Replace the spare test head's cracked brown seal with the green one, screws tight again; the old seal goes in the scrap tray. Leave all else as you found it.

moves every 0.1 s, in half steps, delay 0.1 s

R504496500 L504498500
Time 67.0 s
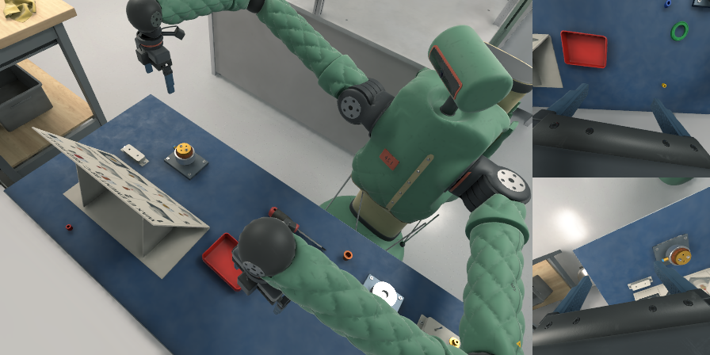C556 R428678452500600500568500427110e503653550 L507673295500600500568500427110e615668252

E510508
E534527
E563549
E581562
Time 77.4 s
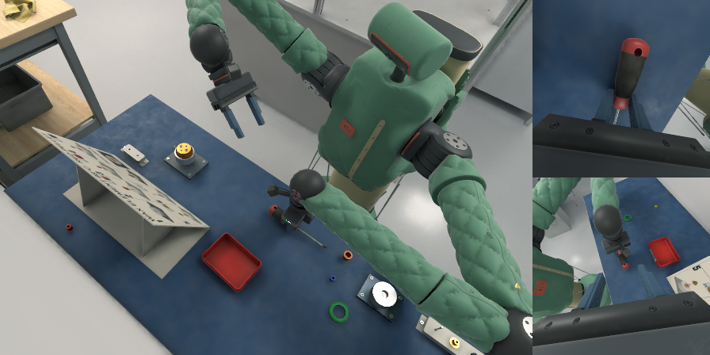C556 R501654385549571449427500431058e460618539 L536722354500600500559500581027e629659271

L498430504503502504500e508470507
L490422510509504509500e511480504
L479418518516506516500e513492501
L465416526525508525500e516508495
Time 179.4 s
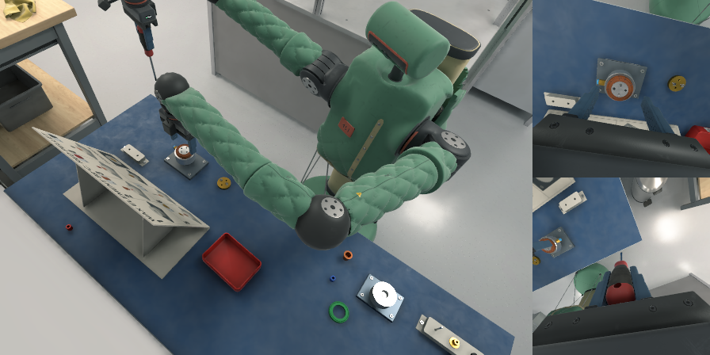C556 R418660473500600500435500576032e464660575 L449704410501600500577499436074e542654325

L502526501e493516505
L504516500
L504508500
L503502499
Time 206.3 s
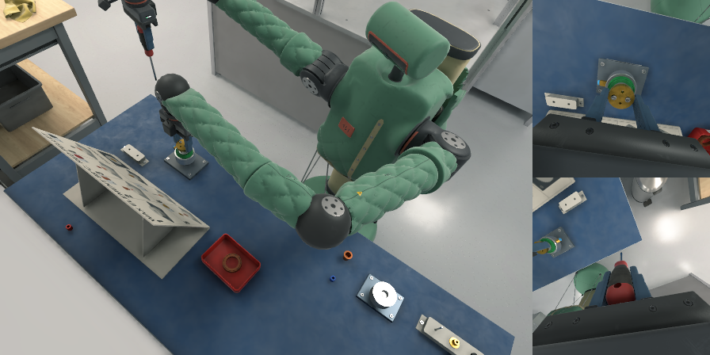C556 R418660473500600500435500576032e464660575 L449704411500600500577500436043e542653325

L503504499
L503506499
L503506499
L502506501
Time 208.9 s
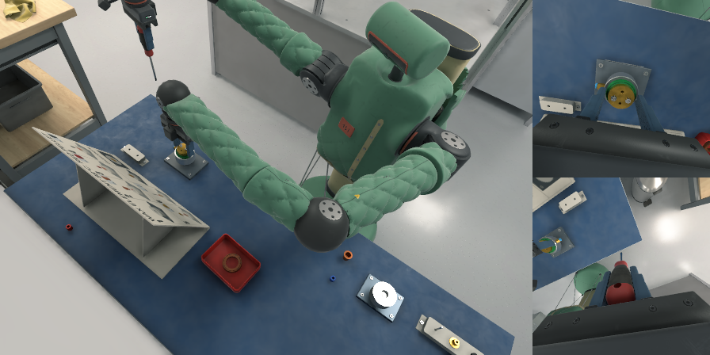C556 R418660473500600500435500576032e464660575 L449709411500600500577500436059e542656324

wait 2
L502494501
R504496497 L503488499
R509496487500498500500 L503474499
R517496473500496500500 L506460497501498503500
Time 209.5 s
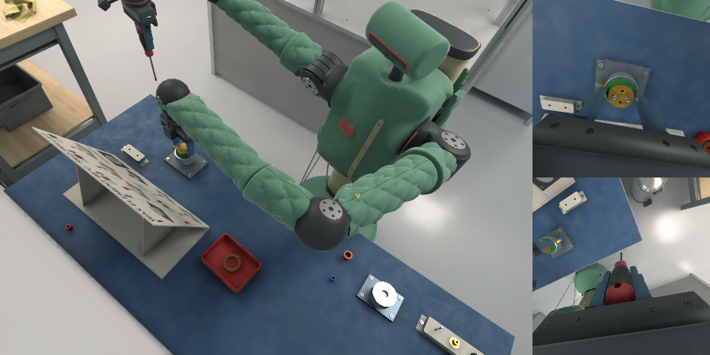C556 R418660472500600500435500576032e464660575 L449707411500600500577500436058e542655324

R527496451500492500500 L519446490503490504500
R538496432499490502500 L535442478507482504500
R548496410499488502500 L552442467512474507500
R552498398500486500500 L567446457515466510500
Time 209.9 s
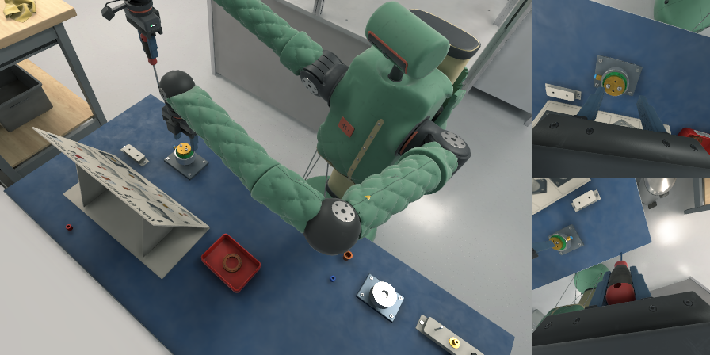C556 R424660460500600500430500571032e463653571 L453697408497600504582504444058e546651321

R554498395500484500500e480438437 L577452451518460510500
R553498395498484499500 L585454446522454510500
R553498395498484499500 L588456444525452509500e600504414
R553498395498484499500 L590458445526454507500
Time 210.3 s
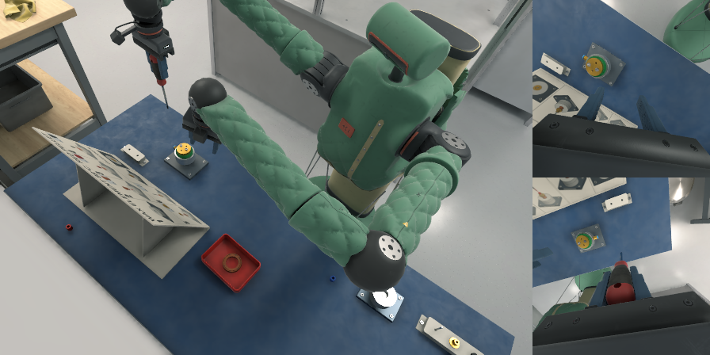C556 R434661438500600501422500563032e460639559 L469687397486598515595517473058e564649303

R552500396497486501500 L591456443527454506500
R548504405499486502500e484454418 L588456444529454505500
R542510420500488500500 L588456443530454503500
R531518439498492499500 L588458444531456501500e621520441
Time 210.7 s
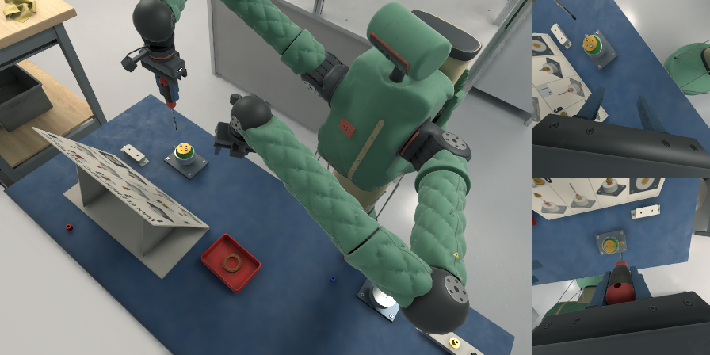C556 R445662417499600501416499554032e457625543 L488678384474593528597524511058e589650286

R520522463498494499500 L590456444532458499500
R511522483 L590454444532460499500
R506516494 L588456444533460498500
R504512497 L585458444536462497500
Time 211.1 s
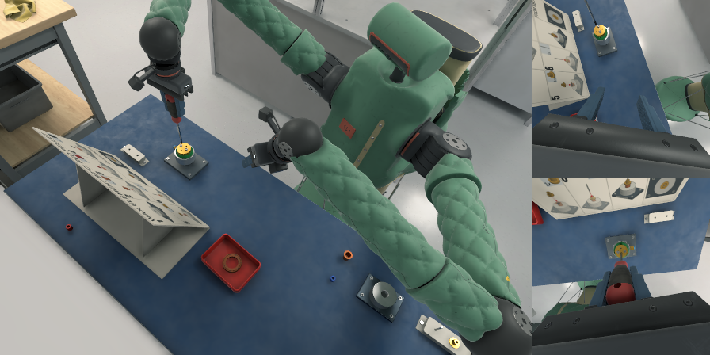C556 R448667410500600500414500551032e456623536 L507669372463585539588517545058e617654274

R503506499 L575462450531468497500e615528479
L562470459525474496500
L545476472518482496500
L528484483513490498500
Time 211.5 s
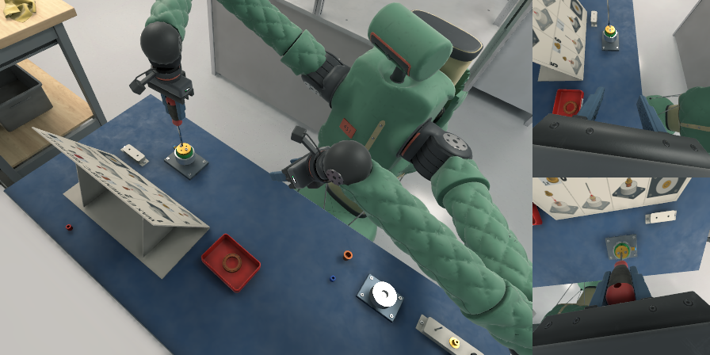C556 R448669409500600500414500551032e455623535 L521662362455576547575503566058e643659269

L514492492
L505496498503498499500
hold
hold
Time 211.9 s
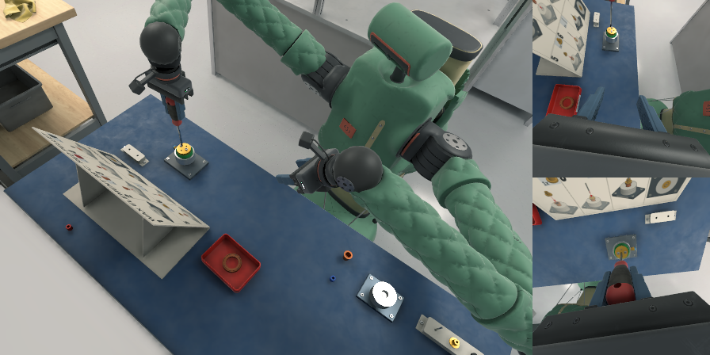C556 R448669409500600500414500551032e455623535 L524661361454575548572500569058e648660269

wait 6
R502496501
hold
hold
R504496500
R509498500500496500500
R513500498500490500500
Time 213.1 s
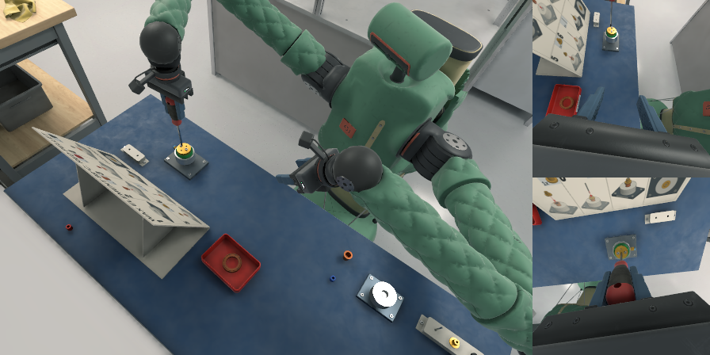C556 R448669409500600500414500551032e455624536 L524661361454575548572500569058e648660269

R515500497500488500500
R515500497500488500500
R513500498500488500500
R508500498500488500500
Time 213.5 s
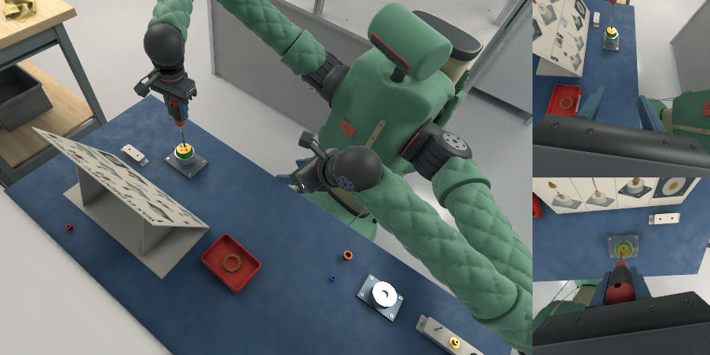C556 R450669409500600500410500544032e455624535 L524661361454575548572500569058e648660269

R505500498
R503502499
R502504501
R502504501
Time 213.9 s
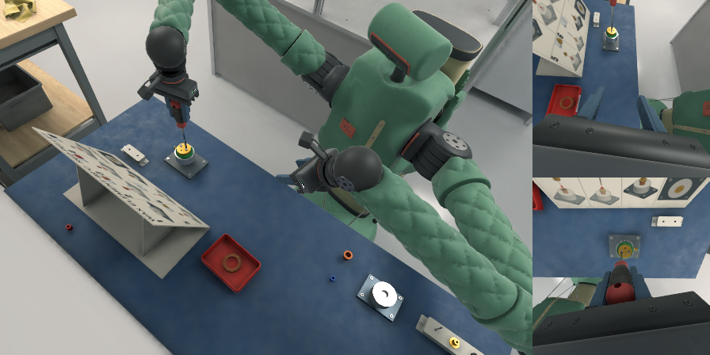C556 R451671409500600500408500539032e455624535 L524661361454575548572500569058e648660269

R502502501
R504504500499506502500
R503504499500538500500
R502504501500572500500e504486489
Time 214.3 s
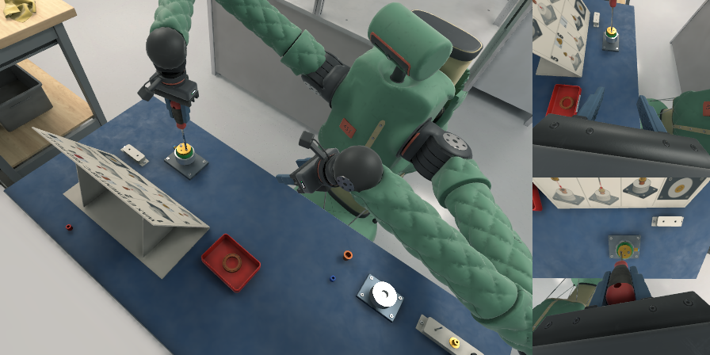C556 R451671409500600500409500541032e455624535 L524661361454575548572500569058e648660269

R502504501500590500500
R502502501500592500500
R502502501500590500500
R502502501500594500500e512476491
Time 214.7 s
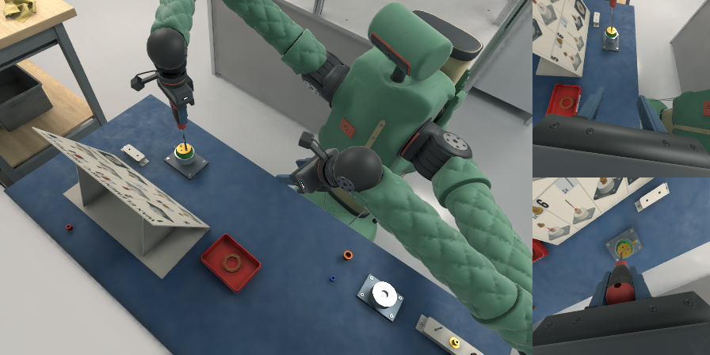C556 R451672409500600500446500584032e457620535 L524661361454575548572500569058e648660269

R504502502500592500500
R504502502500592500500
R504502502500594500500
R504502502500592500500
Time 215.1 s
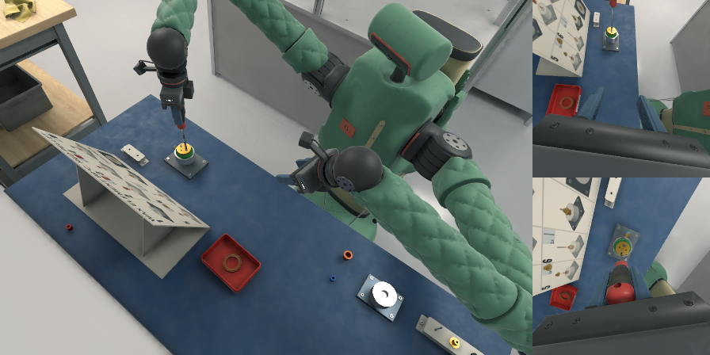C556 R451672409500600500512500599032e461614535 L524661361454575548572500569058e648660269

R502502501501594498500
R502502501501600498500
R504502500500600500500
R504502502500602500500
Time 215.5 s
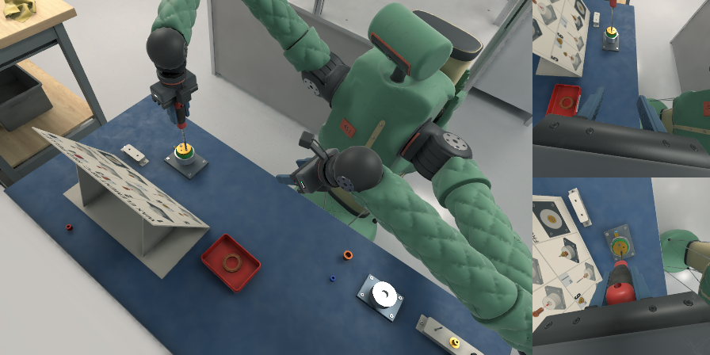C556 R451672409500600500573500568032e467606534 L524661361454575548572500569058e648660269

R502502501500602500500
R502502501501600498500
R502502501501600498500
R504502502501596498500e522468473
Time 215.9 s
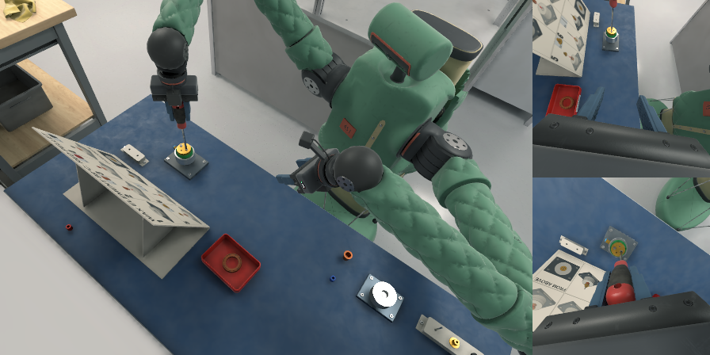C556 R451672409500600499600500501032e475596532 L524661361454575548572500569058e648660269

R504502502501596498500e508482477
R504502502501596498500e495496484 L502498501
R504502502501596498500e490502485
R504502502501594498500e489504487
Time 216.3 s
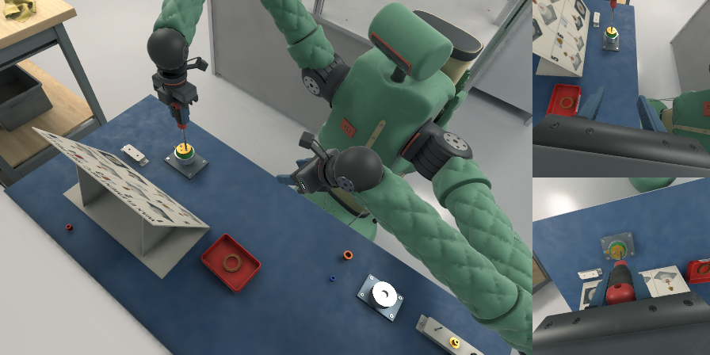C556 R451672409499600500576500435032e480591530 L524661360454575548572500569058e648660269

R504502502499596497500e491504488
R504502502499598497500e492502486
R504502502499596497500e488506489
R504502502499596497500e489504487
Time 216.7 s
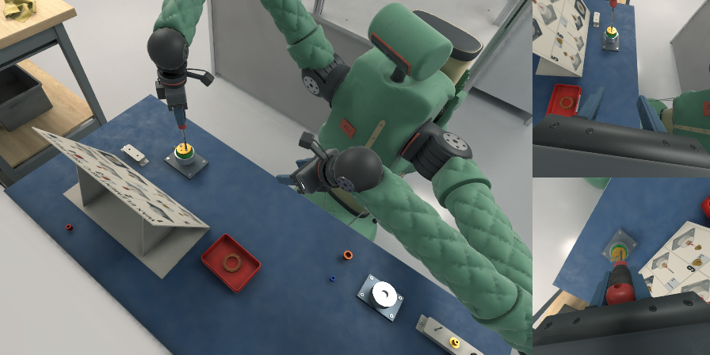C556 R451672409499600500516500401032e480590530 L524661360454575548573500569058e648660269

R504502502499594497500e492502486
R504502500498596499500e486508488
R504502500498588499500e485510490
R502502501498572499500e476520494
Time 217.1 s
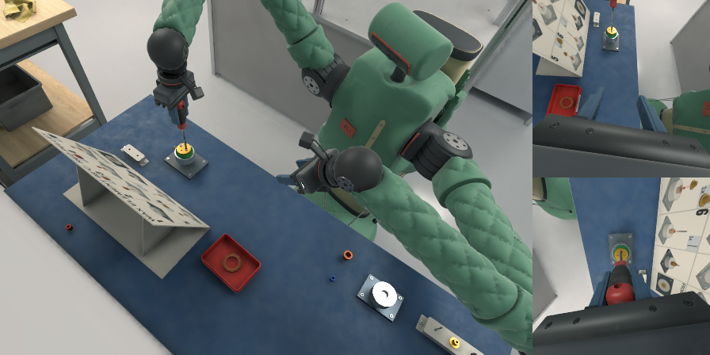C556 R451672409499600500448500415032e480591530 L524661360454575548572500569058e648660269

R502502501499550497500e472524496
R502502501499526497500
hold
hold
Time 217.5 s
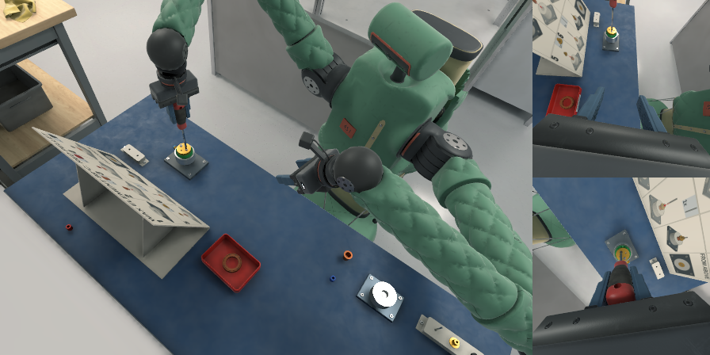C556 R451672409500600500420500440032e477593531 L524661360454575548572500569058e648660269

R502494501e481516494
R500490500498492499500e467532498
R500490500498458499500e452550503
R502494501500422500500e449554502
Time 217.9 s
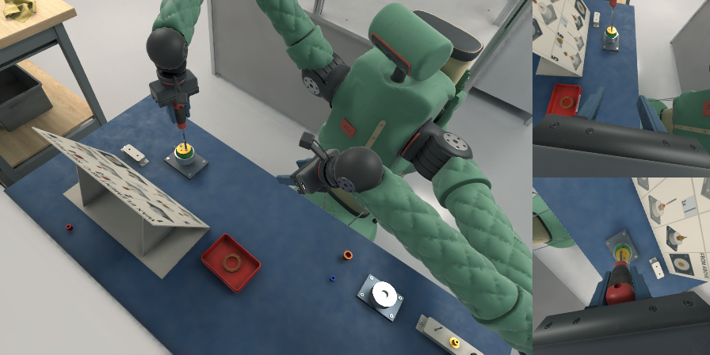C556 R451671408500600500421500439032e475596532 L524661360454575548572500569058e648660269

R504496502500400500500
R504496500500394500500
R504496500500392500500e461546492
R504498500500392500500
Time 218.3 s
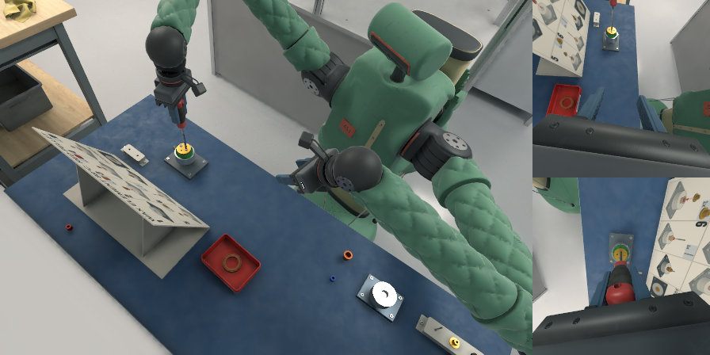C556 R451671409500600500477500403032e466607534 L524661361454575548572500569058e648660269

R504498500500394500500
R504496500500398500500e480520487
R504496500500396500500
R504496500500394500500
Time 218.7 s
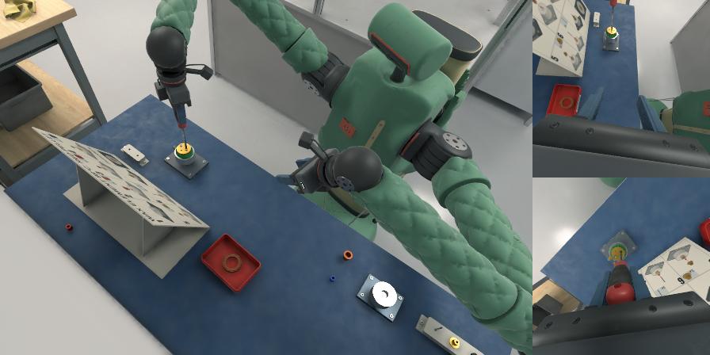C556 R451671409500600500553500415032e461615535 L524661360454575548572500569058e648660269

R504498502500392500500e473534487
R504496502499390502500
R504498502500388500500e475534488
R504496502500390500500
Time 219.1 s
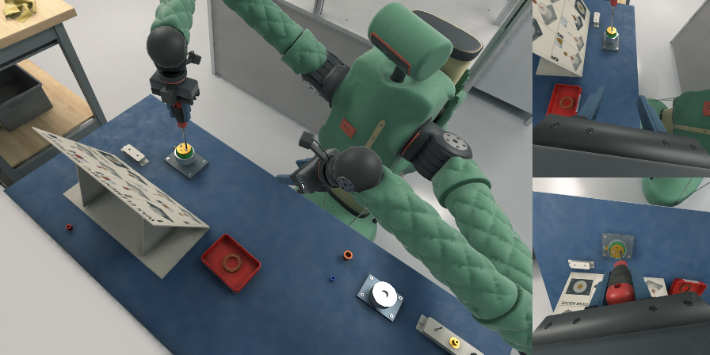C556 R451671409500600500598500479032e457621535 L524661360454575548572500569058e648660269

R502496501500390500500e478530486
R504496500499392502500
R504498502500390500500e480528487
R504496502500388500500
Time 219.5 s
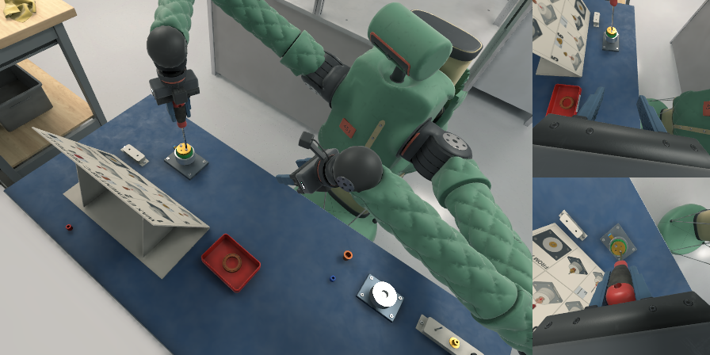C556 R451671409500600500583500556032e453627535 L524661360454575548572500569058e648660269

R501498503500388500500e483526486
R502498501499390502500
R502496501499390502500e484524487
R502496501500390500500
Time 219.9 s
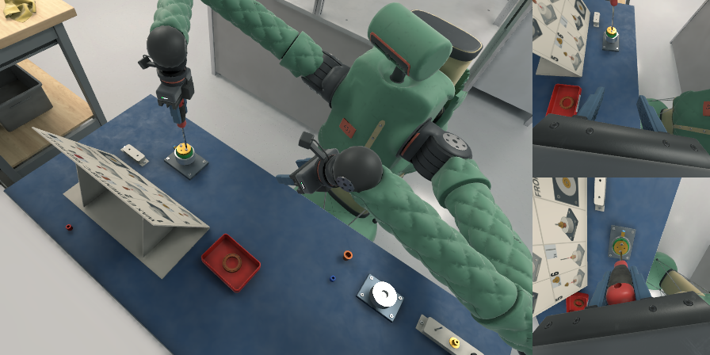C556 R451671409500600500514500599032e450633535 L524661360454575548572500569058e648660269

R502498501500390500500e484524484
R501496498500392500500
R503496499500418500500
R503496499500464500500
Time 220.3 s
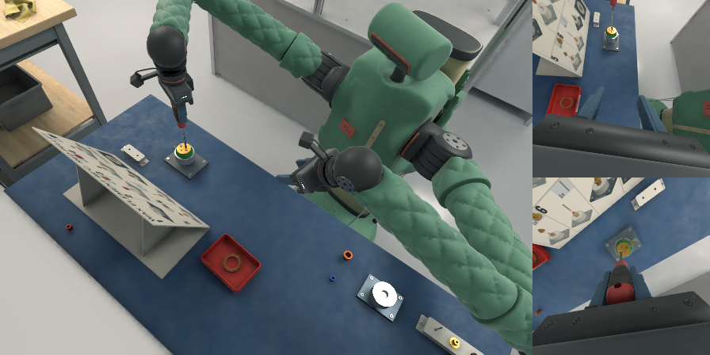C556 R451671409500600500437500578032e448637534 L524661361454575548572500569058e648660269

hold
hold
hold
R504500502
R504502502e499496493
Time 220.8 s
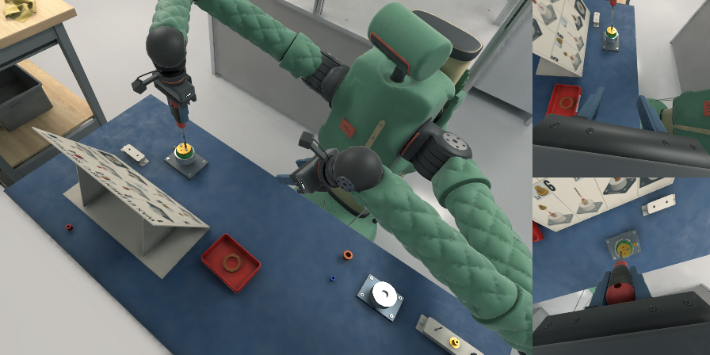C556 R451671409500600500426500567032e447638533 L524661361454575548572500569058e648660269

R504504500499498502500e503488495
R504504500500504500500e504484493
R502504501502534501500e505484491
R502504501502566501500
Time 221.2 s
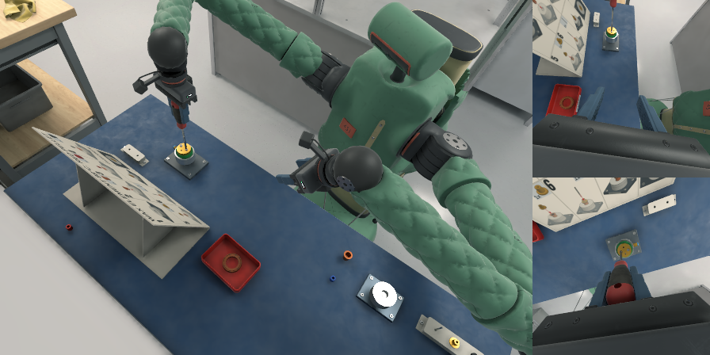C556 R451671409500600499426500568032e448636535 L524661361454575548573500569058e648660269

R502502501500588500500
R504502500500600500500e505480491
R504502500502606501500
R504502500502608501500e509476489
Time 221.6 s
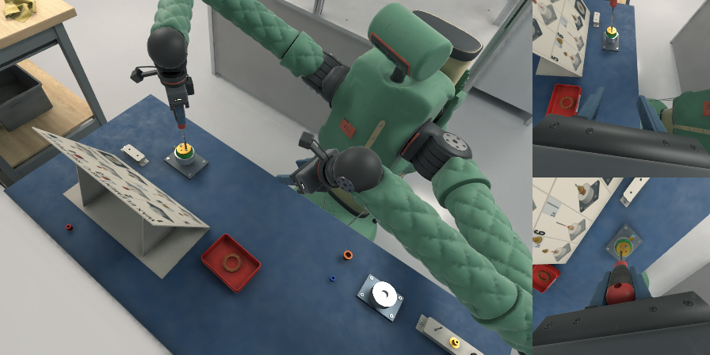C556 R451672409500600499477501597032e451632535 L524661360454575548573500569058e648660269

R503502499501608498500
R503502499501608498500e509476489
R503502499500610500500
R503502499500608500500
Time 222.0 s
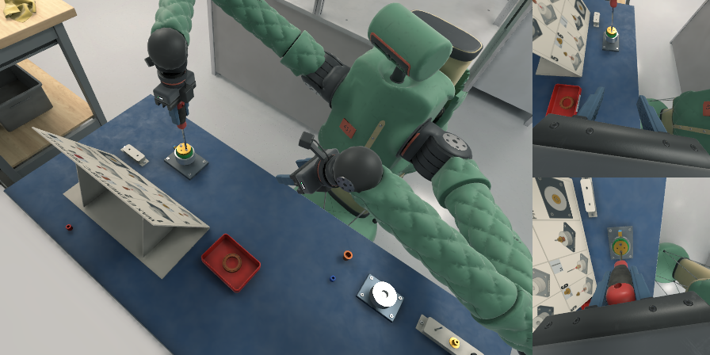C556 R451672409500600500555500584032e454626535 L524661360454575548572500569058e648660269

R502502501500608500500e511472488
R502502501500608500500
R502502501500610500500
R502502501501610498500e517466486
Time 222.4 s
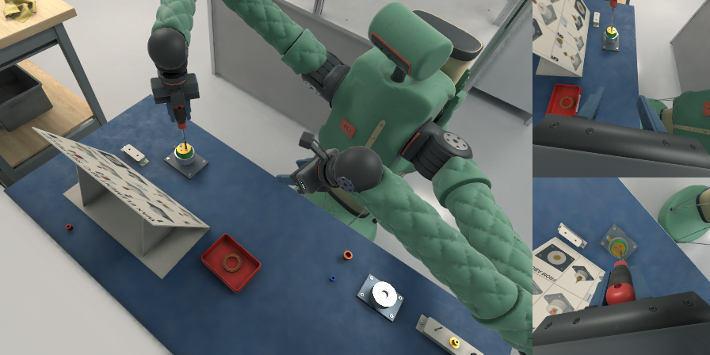C556 R451672409500600499598500520032e457620536 L524661360454575548572500569058e648660269

R502502501501604498500
R504502502501602498500e510478485
R504502502502602501500e506482485
R504502502501606498500
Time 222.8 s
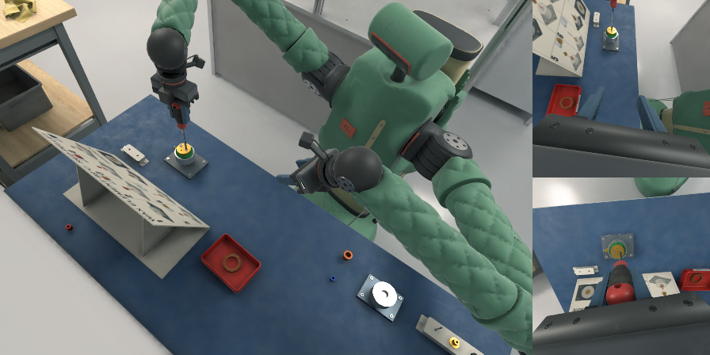C556 R451672409500600499584500445032e462614536 L524661360454575548573500569058e648660269

R504502502501610498500
R504502500501608498500e526456478
R504502500503608499500
R504502502501608498500
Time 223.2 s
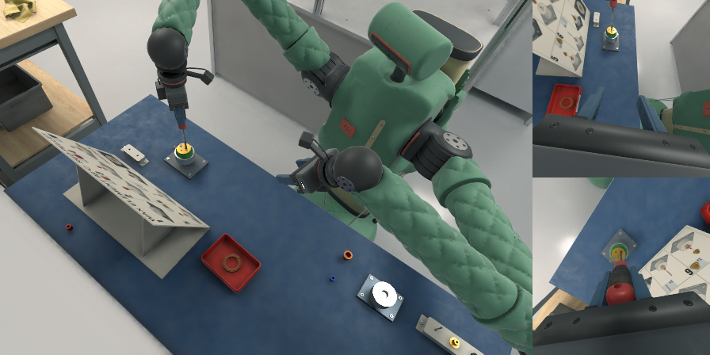C556 R451672409500600499519499402032e467606535 L524661361454575548573500569058e648660269

R504502502500610500500e534452475
R504502502500610500500
R502500501501592498500e514476475
R502500501501568498500e484510487
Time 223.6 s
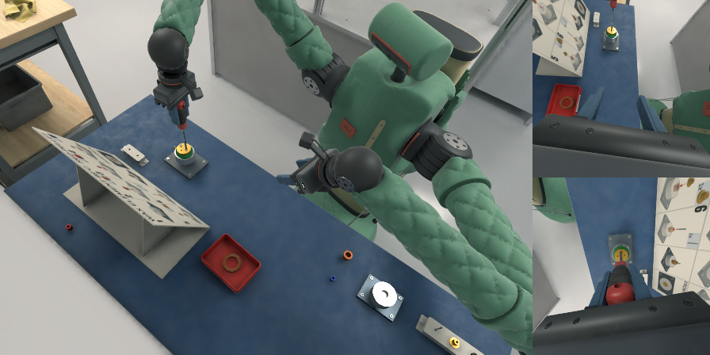C556 R451672409499600499443499418032e475596532 L524661360454575548572500569058e648661269

R501500503501540498500e477520492
R503500504
hold
hold
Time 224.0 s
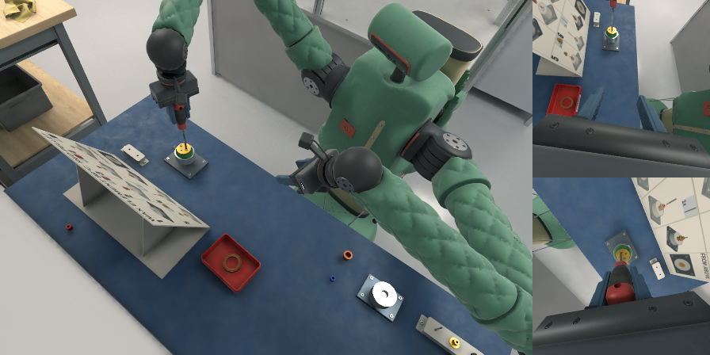C556 R451672409500600499420500440032e474597533 L524661360454575548572500569058e648660269

R503494499
R501488498503492499500
R503488499502454501500
R504494500500414500500
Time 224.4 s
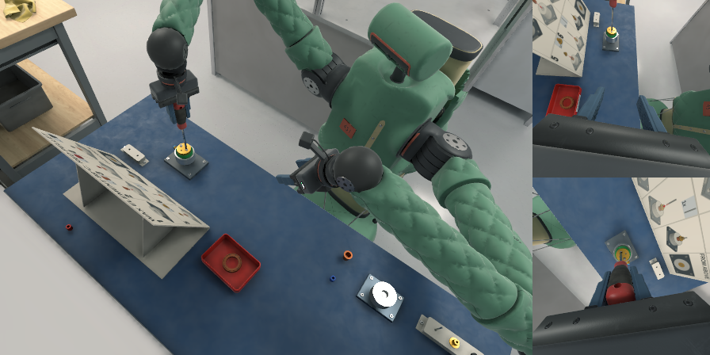C556 R451671408500600500421500439032e474597532 L524661360454575548572500569058e648660269

R504496500500394500500e451552498
R504498502500390500500
R504498502500390500500
R504498502500388500500
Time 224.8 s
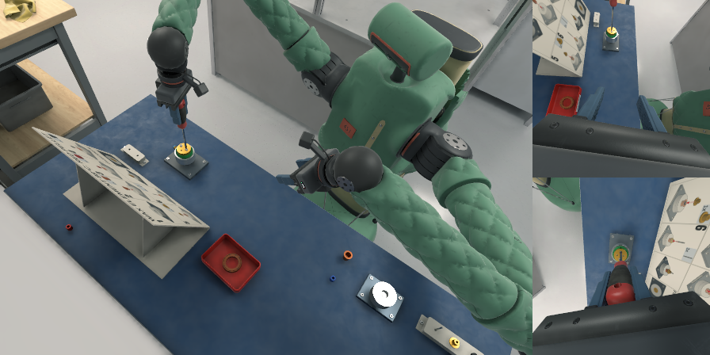C556 R451671408500600500480500402032e466607534 L524661360454575548572500569058e648660269

R504496502500392500500e465544492
R504496502500390500500
R504498502500390500500
R504496502500388500500e472536489
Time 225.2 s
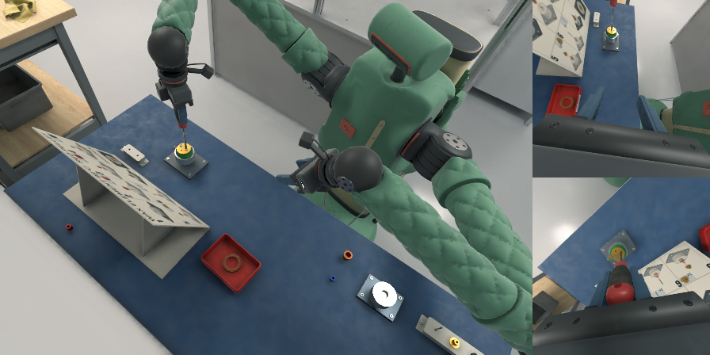C556 R451671409500600500558500418032e460616535 L524661360454575548572500569058e648660269

R504496502500392500500
R503498504502390501500e475532486
R502496501502390501500
R502496501500388500500e477530487
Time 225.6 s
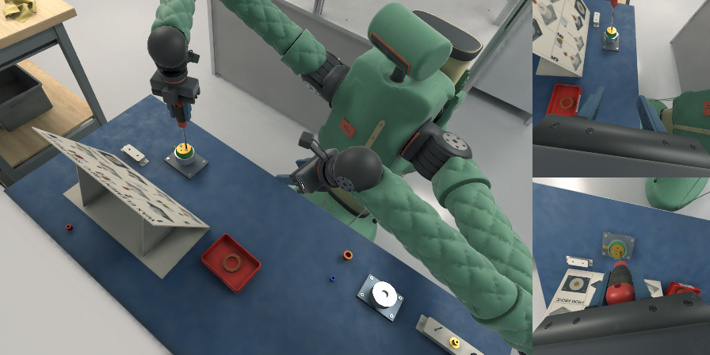C556 R451671409500600500599500486032e456623536 L524661360454575548572500569058e648660269

R502496501500390500500
R501498503500390500500e480530487
R502496501500388500500
R502498501500388500500
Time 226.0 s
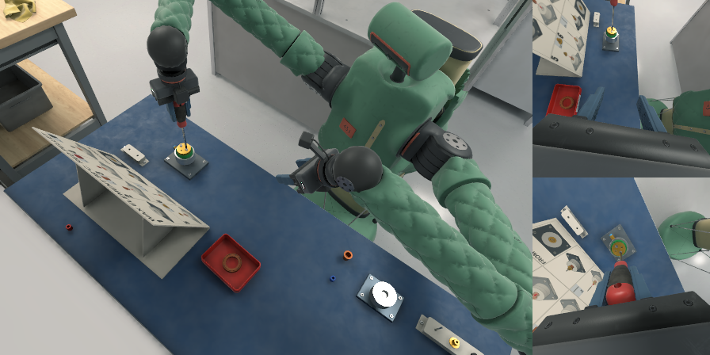C556 R451671409500600500578500563032e452629535 L524661361454575548572500569058e648660269

R503496499500388500500e483524486
R501496498499392502500
R501498498500390500500e484522484
R503496499500392500500
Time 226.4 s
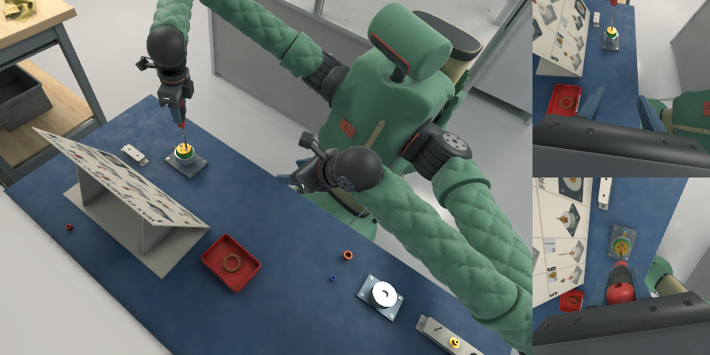C556 R451671409500600500506500600032e449634534 L524661360454575548572500569058e648660269

R503496499500390500500e484524484
R503496499500398500500
R503498499500434500500
R503496499
